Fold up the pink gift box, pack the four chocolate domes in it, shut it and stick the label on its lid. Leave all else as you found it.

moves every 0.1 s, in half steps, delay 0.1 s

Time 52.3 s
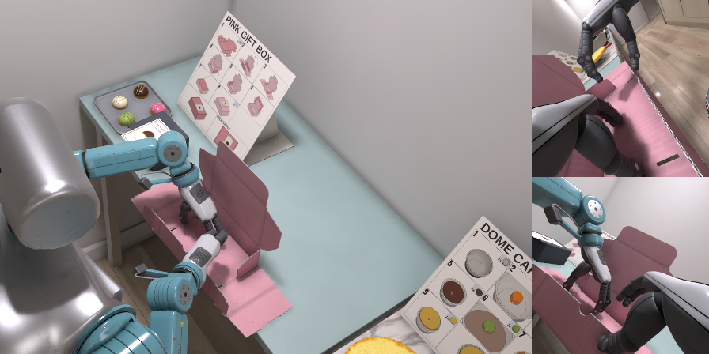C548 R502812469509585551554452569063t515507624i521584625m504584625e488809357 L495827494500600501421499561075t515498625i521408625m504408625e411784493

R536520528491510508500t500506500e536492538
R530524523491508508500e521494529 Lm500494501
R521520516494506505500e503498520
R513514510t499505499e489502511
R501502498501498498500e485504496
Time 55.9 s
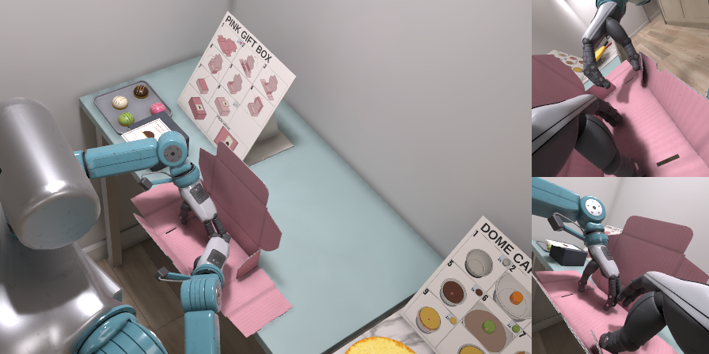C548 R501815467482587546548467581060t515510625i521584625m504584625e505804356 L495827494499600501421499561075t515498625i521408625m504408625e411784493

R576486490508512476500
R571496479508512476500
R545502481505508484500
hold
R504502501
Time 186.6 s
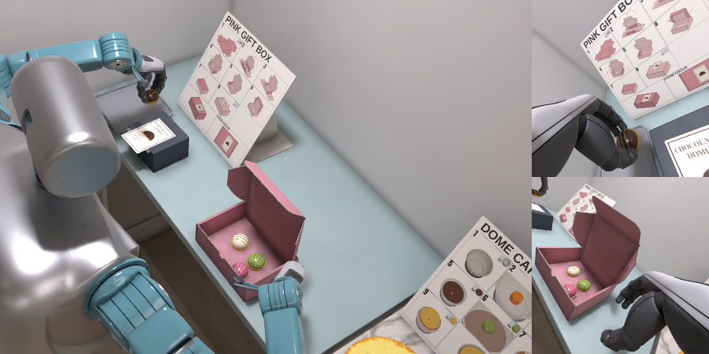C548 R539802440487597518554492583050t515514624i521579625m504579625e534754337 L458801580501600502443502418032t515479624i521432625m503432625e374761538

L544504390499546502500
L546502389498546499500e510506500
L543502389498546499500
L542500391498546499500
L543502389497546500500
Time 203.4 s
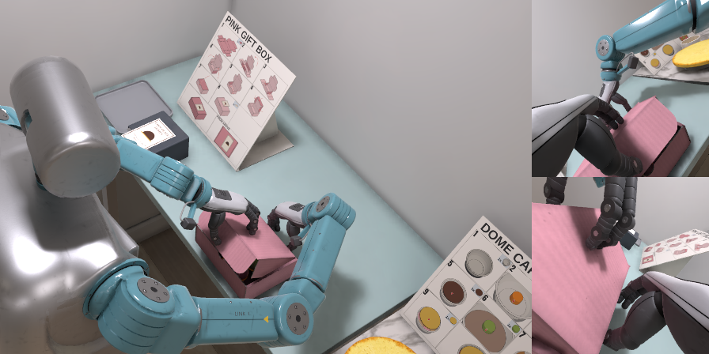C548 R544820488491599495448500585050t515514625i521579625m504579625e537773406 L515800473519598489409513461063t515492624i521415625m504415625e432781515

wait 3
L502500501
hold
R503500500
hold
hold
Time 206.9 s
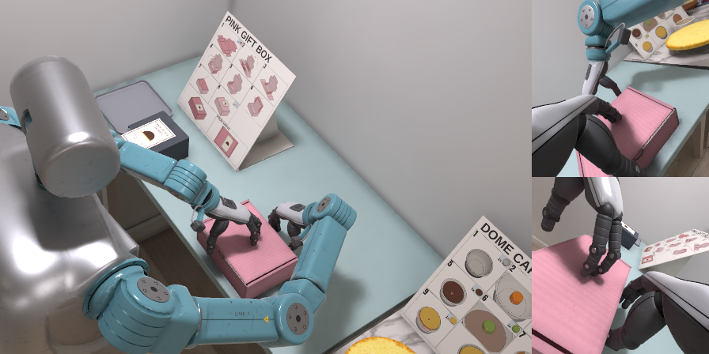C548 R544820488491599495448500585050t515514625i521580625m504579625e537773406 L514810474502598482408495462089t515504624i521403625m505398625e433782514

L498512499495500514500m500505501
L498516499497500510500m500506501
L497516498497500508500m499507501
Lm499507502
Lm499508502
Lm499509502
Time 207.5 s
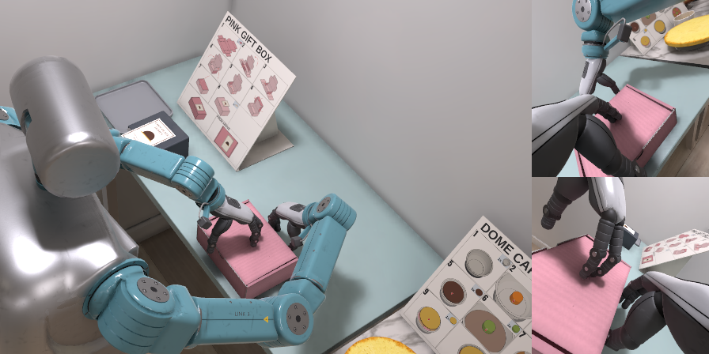C548 R544820488491599495448500585050t515514625i521580625m504579625e537773406 L515810474497598480408489462089t515504624i521403625m504398624e435781513

R504498498 L496512499m499510502
R521486486 L494490501m500511502
R542472469 L494466508498502506500
R553458445 L493456535500508500500m500504501
R551452428500502500500 L489466567502516494500m500496499e466476550
R539454427500514500500 L483480593503522490500m500494499e441478563
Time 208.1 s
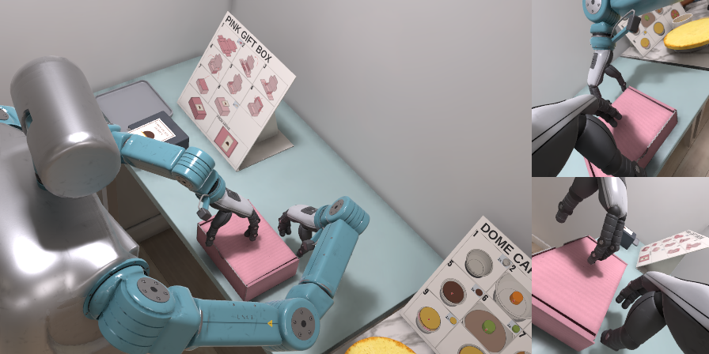C548 R551815481491599495448500585050t515514625i521580625m504579625e540771402 L513805476495598480407488465083t515504624i521403625m504409626e435779516

R523462434502530501500 L482486605504526488500
R510468437503550502500 L480490611505526486500
R500470437504566505500 L480492611505526486500
R493474444504570505500 L480492611505526486500
R488478453504566505500 L482492605505524486500
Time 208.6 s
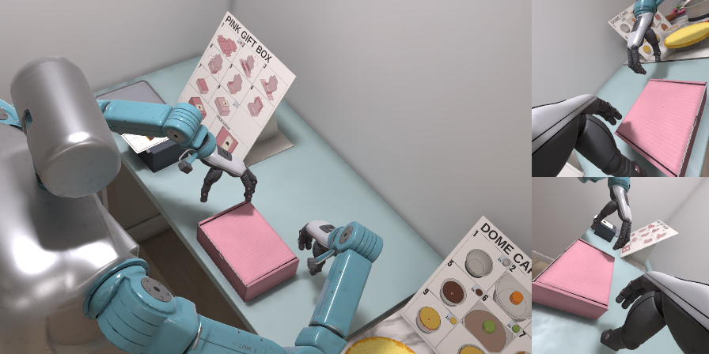C548 R557804464489599500479497598050t515514625i521580625m504579625e542771376 L509801503501599484401499486086t515504624i521403625m504403625e418773530

R489480456504564505500 L489494567503516492500
R489480459504560505500e489476426 L496498525
R494488472503538502500
R497496490
hold
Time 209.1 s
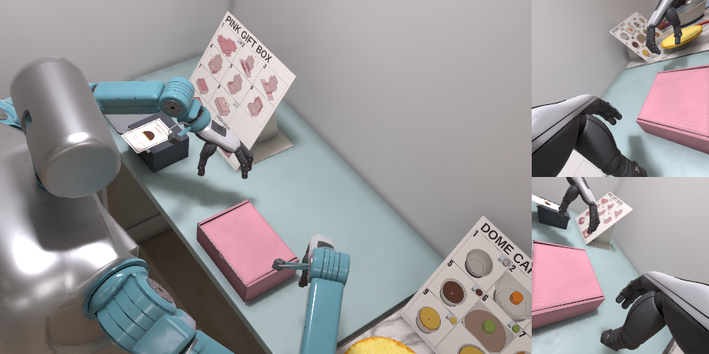C548 R554799453489599510531494595050t515514625i521580625m504579625e539767356 L507799518505599486400505498086t515504624i521403625m504403625e411770535

R499500502499500502500
hold
hold
hold
R502502501 L500502500
L502502501 B499499501
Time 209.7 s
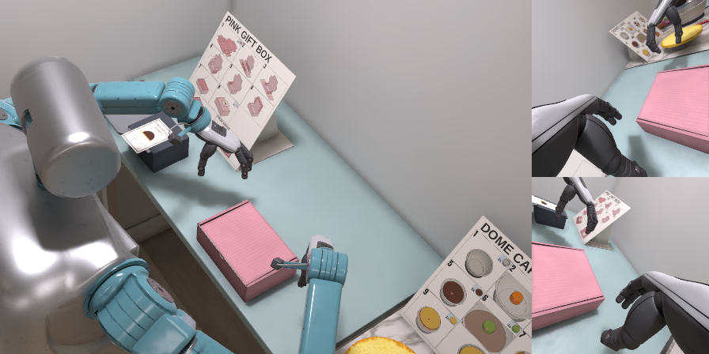C548 R554799453489599509532495595050t515514625i521580625m504579625e539767356 L507800518505599486400505498086t515504624i521403625m504403625e411770535

R502500501500502500500 L503502502500502500500 B498498502
R503500500 L508500503 B497497504
R504500501500502500500 L509498507500502500500 B495495506
R505500504500504500500 L511500509500502500500 B494494508
R505500504500504500500 L513500510500504500500 B493493509
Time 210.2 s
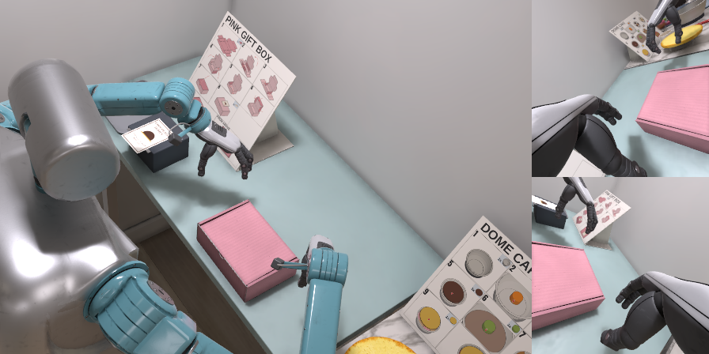C548 R554799453488599509532495595050t515514625i521580625m504579625e540767355 L507800518505599486400505498086t515504624i521403625m504403625e410770532

R506500505500504500500 L516500512500504500500 B492492510
R508500506500504500500 L519500515500504500500 B491490511
R508500506500506500500 L520500513501506498500 B490489512
R509500505500506500500 L522500514501506498500 B489489513
R509500505500506500500 L522498514500506500500 B489489514
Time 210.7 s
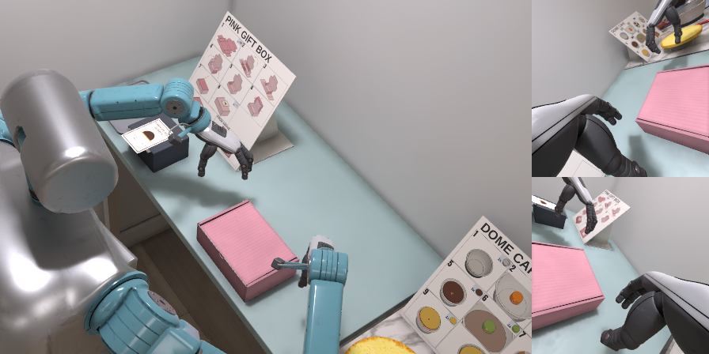C548 R554799453488599509532495595050t515514625i521580625m504579625e543768355 L507800518505599486400505498086t515504624i521403625m504403625e410769525

R508500506500506500500 L522498514500506500500 B489489514
R508500506500506500500 L522500517500506500500 B489489514
R508500506500506500500 L522500517500506500500 B489489514
R508500506500506500500 L521500516 B490489514
R508500506 L520502513500504500500 B490490513
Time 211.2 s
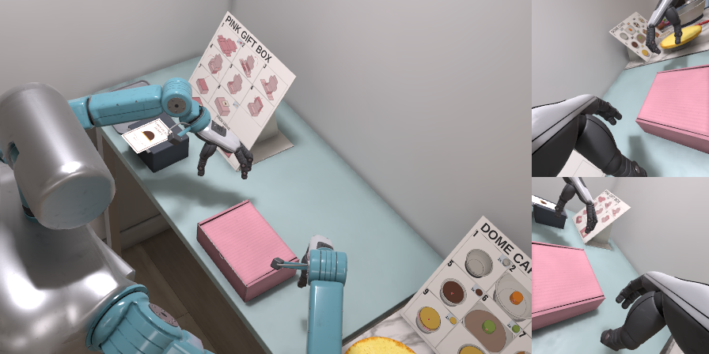C548 R554799453488599509532495595050t515514625i521580625m504579625e545768355 L507800518505599486400505498086t515504624i521403625m504403625e411767514

R508500506501504498500 L520500513500506500500 B490490512
R506500505501504498500 L517500513 B491491510
R506500502500504500500 L515500509501504498500 B492492509
R506500505500504500500 L513500510 B494493508
R505500504500504500500 L511500509500502500500 B495494507
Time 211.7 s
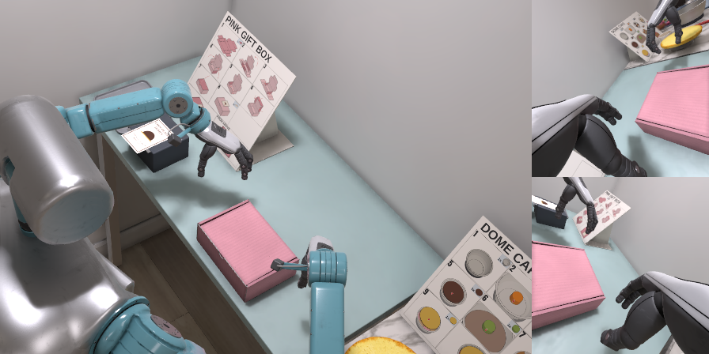C548 R554799453488599509532495595050t515514625i521580625m504579625e548769354 L507800517506599486400506498086t515504624i521403625m504403625e413765505

R503500502 L508500506500502500500 B496496506
L505500504 B497498504
hold
hold
R502502501 L502502501
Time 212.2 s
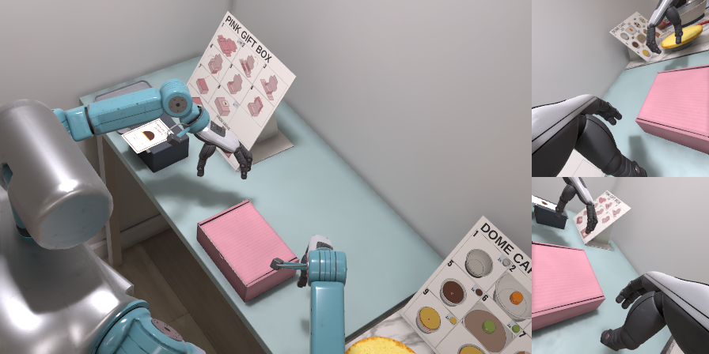C548 R554799453489599509532495595050t515514625i521580625m504579625e549769355 L507800518506599486400506497086t515504624i521403625m504403625e413764502

hold
R500500500 L500500500
hold
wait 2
Le509516489
Le514530478
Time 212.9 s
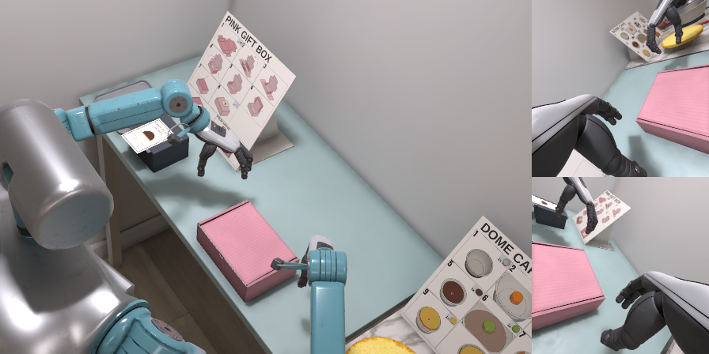C548 R554799453489599509532495595050t515514625i521580625m504579625e549769355 L507800518506599486400506497086t515504624i521403625m504403625e413764502

Le521536473
Le522532472
Le523530470
Le526526470
Le528524466
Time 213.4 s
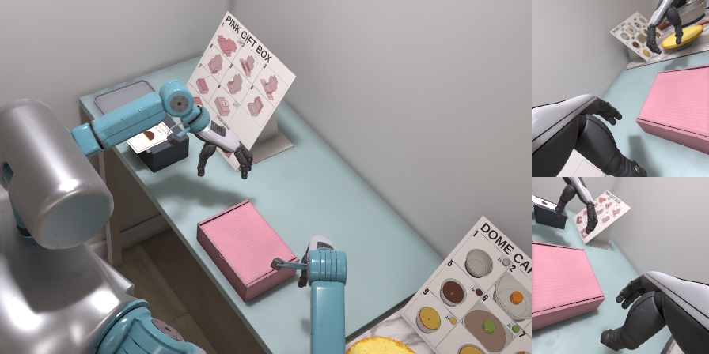C548 R554799453489599509532495595050t515514625i521580625m504579625e549769355 L507800518506599486400506497086t515504624i521403625m504403625e418772495

Le522516474
hold
hold
L468494498528514509500t500499500i500501500m500501500
L435490495557530518500t500493500i500507500m500507500e444514520
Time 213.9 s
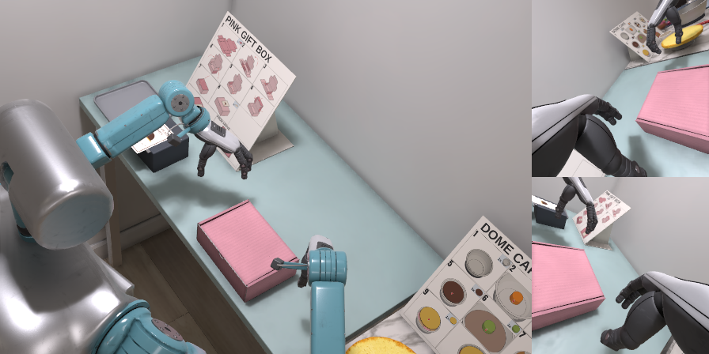C548 R554799453489599509532495595050t515514625i521580625m504579625e549769355 L506800518505599488400505498086t515504624i521403625m504403625e422775490

L416490494570538524500t500488500i500512500m500512500
L414490494569538525500t500489500i500512500m500512500
L415492495569536525500t500489500i500512500m500512500
L415494495569536525500t500489500i500512500m500512500
L414496497569538525500t500490500i500512500m500512500
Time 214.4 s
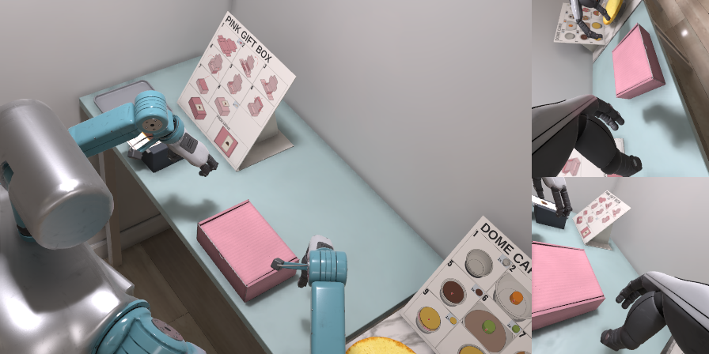C548 R554799453488599509532495595050t515514625i521580625m504579625e549769355 L484796519492587549406477525055t515489625i521419625m504419625e406779496

L413498498569538525500t500491500i500512500m500512500
L416504504568542527500t500490500i500505500m500505500
L420512512565548527500t500490500i500505500m500505500
L423522524561554532500t500499499
L426530534557560537500t500496499i500507499m500505499
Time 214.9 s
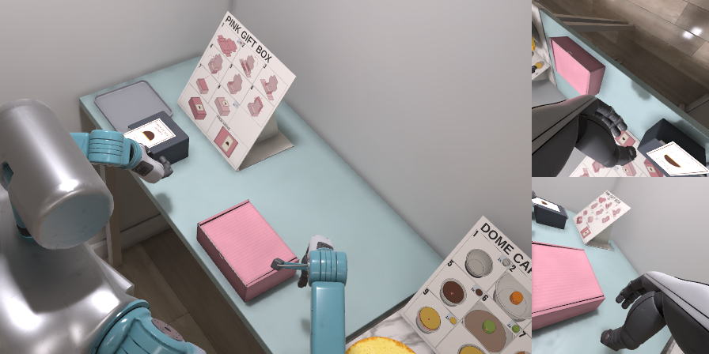C548 R554799453488599510532495595050t515514625i521580625m504579625e549769355 L463796522506540591428438532027t515474625i521433626m504432625e381777500

L434534540553560539500t500499500i500501500m500501500
L441538540547560537500t500495499i500502499m500501499
L444538543545558537500t500500501i500498500m500499500
L443536544543558539500t500499500i500501500m500501500
L445534546543558539500t500496499i500503500m500502500
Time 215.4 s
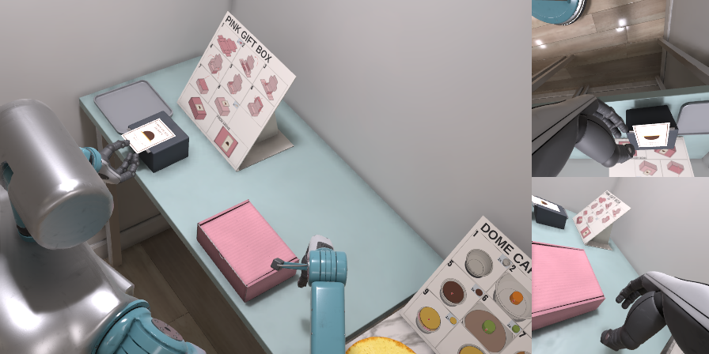C548 R554799453488599510532495595050t515514625i521580625m504579625e549769355 L448804533549507587471407523022t515472624i521436625m504435625e353764498

L450534545543556536500t500499500i500499500m500500501
L469536540533542526500t500501500m500499500
L492534534521526516500t500502501
L503522520508512509500
hold
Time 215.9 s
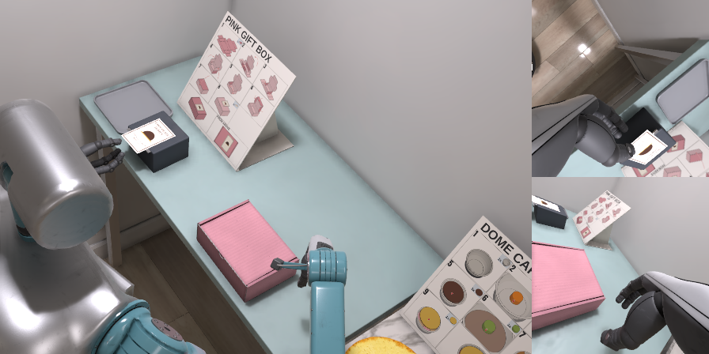C548 R554799453489599509532495595050t515514625i521580625m504579625e549769355 L441812542577500564500400500022t515472624i521435625m504435625e344756496

hold
hold
hold
L516500512
L530498523
L535500527
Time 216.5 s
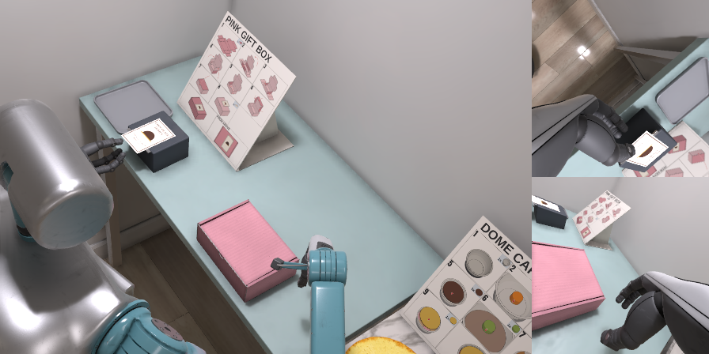C548 R554799453489599509532495595050t515514625i521580625m504579625e549769355 L442813543577500563500400500022t515472625i521435625m504435625e345757497

L530500523
L519500515
hold
hold
hold
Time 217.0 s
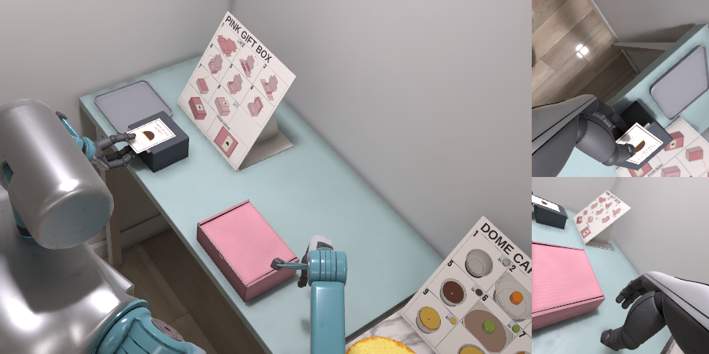C548 R554799453489599509532495595050t515514625i521580625m504579625e549769355 L448813548577500563500400500022t515472625i521435625m504435625e351759499

hold
hold
L498500499
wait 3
Lt500494500i500503501m500504501
hold
Lt500494500i500505500m500505500
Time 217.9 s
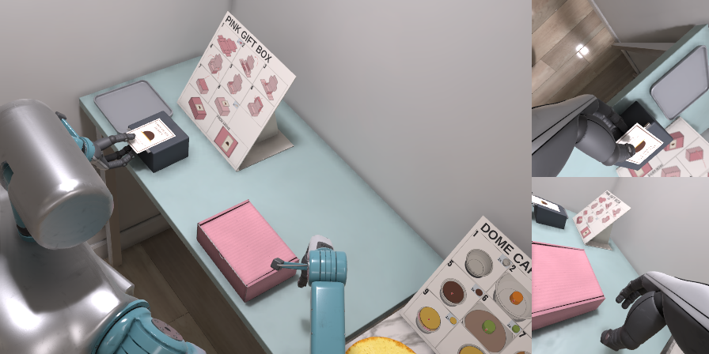C548 R554799453489599509532495595050t515514625i521580625m504579625e549769355 L448813548577500563500400500020t515470625i521435625m504435625e350759499

Lt500495500i500507500m500506500
Lt500495500i500506500m500506500
Lt500495500i500506500m500506500
Lt500495500i500507500m500506500
Lt500497499i500504499m500501499
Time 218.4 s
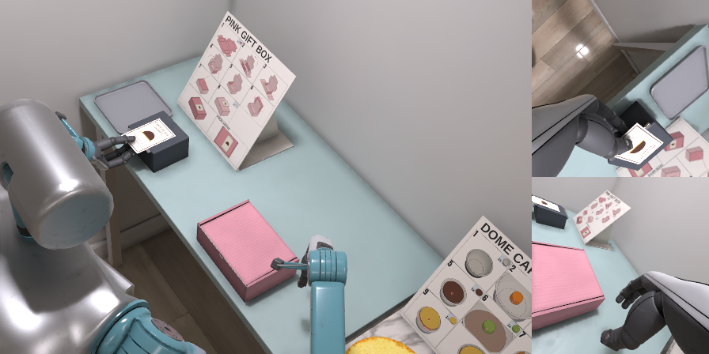C548 R554799453489599509532495595050t515514625i521580625m504579625e549769355 L448813548577500563500400500003t515462625i521444626m504444626e350759499

L500494500499500502500t500495498i500505498m500502499
L498486499496500505500t501491497i499506497m500503498
L495476496495500506500t501488496i500504497m500504498
L491468493493500509500
L487460490491500508500t501488496i500506497m500504499
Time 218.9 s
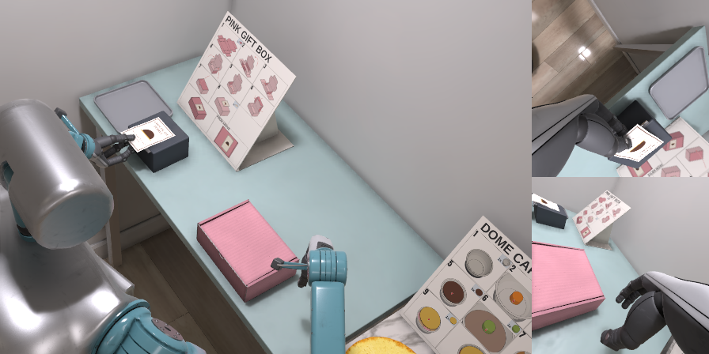C548 R554799453489599509532495595050t515514625i521580625m504579625e549769355 L448810547577504563503400502000t515460624i521449626m504448625e350757500

L486454489492500507500
L489460491
hold
hold
hold
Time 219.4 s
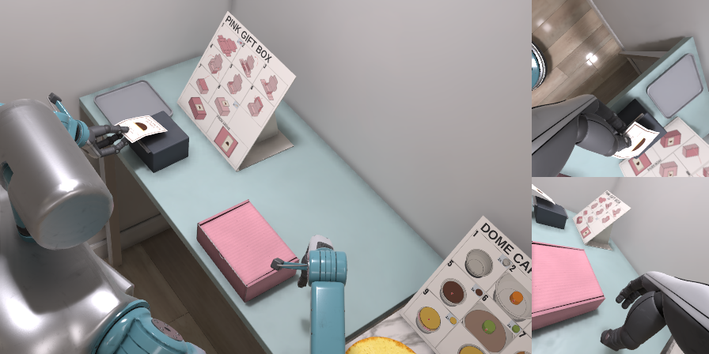C548 R554799453489599509532495595050t515514625i521580625m504579625e549769355 L445801545577511563508401507000t515458624i522448626m504448625e347750500

hold
hold
L502498501
Lm501505497
hold
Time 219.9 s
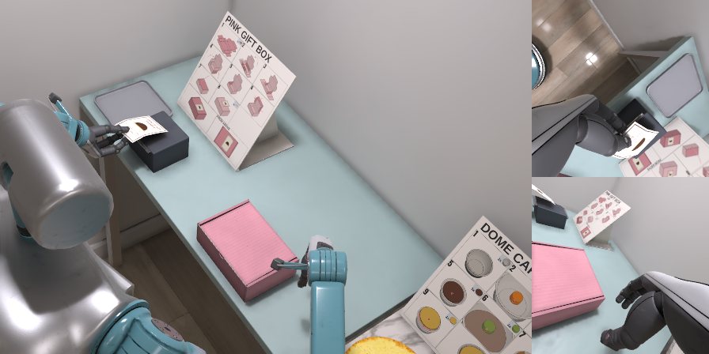C548 R554799453489599509532495595050t515514625i521580625m504579625e549769355 L445801545577510563508401507000t515458624i522448626m504448625e347750500

hold
R479484524497474500500t500505500i500495500m500495500 L532496474499504502500
R456468547494446501500 L568492449499506502500
R446460560494434501500t500505500i500495500m500495500 L583490438499506502500
R447462562494436501500t500505500i500495500m500495500 L580490438499506502500
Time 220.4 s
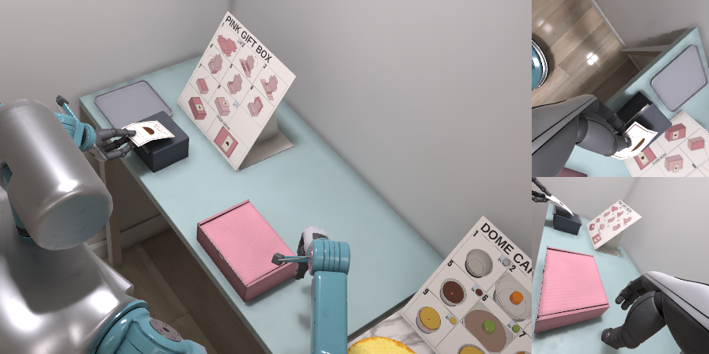C548 R550796457487599505514497599043t515517625i521576625m504576625e550768362 L452800540578511561509401507000t516459624i522448626m504448625e351752502

R449472569496448499500t500505500i500495500m500495500 L579488437499506502500
R454486579497462500500t500505500i500495500m500495500 L582488437499506502500
R464504583500480500500t500506500i500495500m500495500 L583490435498506503500
R470514581500494500500t500506500i500495500m500495500 L581492431498506503500
R482512552t500506500i500495500m500495500 L575494426496506505500
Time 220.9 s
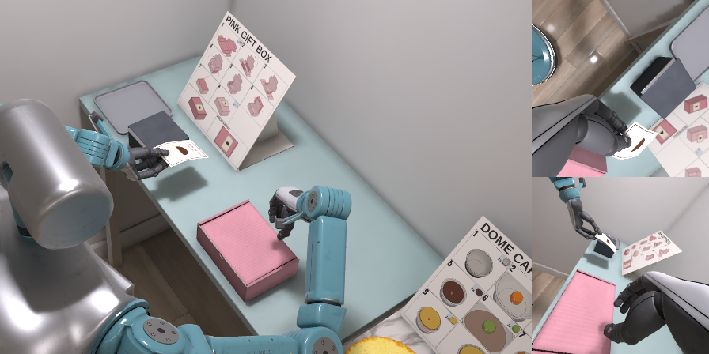C548 R537791476486599496473500596029t515525625i521569625m504568626e547766388 L473797523581514557511401508000t516459624i522448626m504448625e370760507

Rt500506500i500495500m500495500 L569496424496504505500
Rt500506500i500495500m500494500 L564498423495504506500e591512497
Rt500506500i500495500m500494500 L561500424497504508500
Rt500506500i500495500m500494500 L559500427497502508500
Rt500506500i500495500m500494500 L557502426495502506500
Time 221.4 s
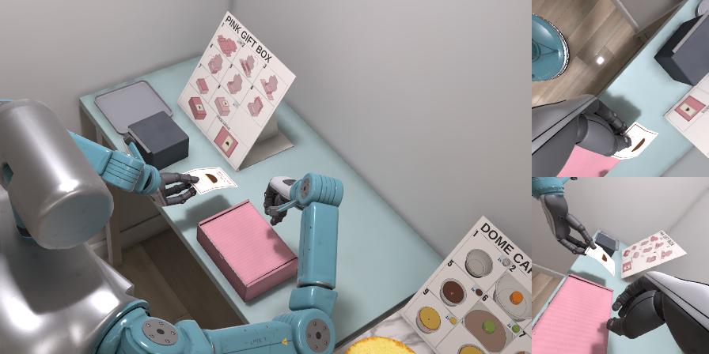C548 R535792483486599496473500596011t515534625i521561625m504560626e544765394 L491797503582520553516402511000t516459624i522448626m504448625e394765506

Rt500506500i500495500m500494500 L557500426495502506500
Rt500506500i500495500m500495500 L559500427495504506500
Ri500494500 L559500427495504506500
Rt500505498i500497499m500498499 L559500427496504505500
Rt500507497i500496498m500497498 L557500426496502505500
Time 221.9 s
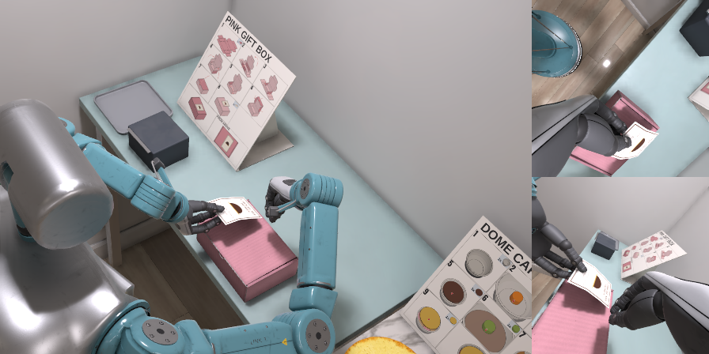C548 R535793483486599496473500596000t515542625i521554626m504551626e544766394 L507797484582527550523404514000t516459624i522448626m504448625e417767499

Rt500506498m500498499 L554500430495502506500
L533500457
Rt500504499 L512500484
hold
hold
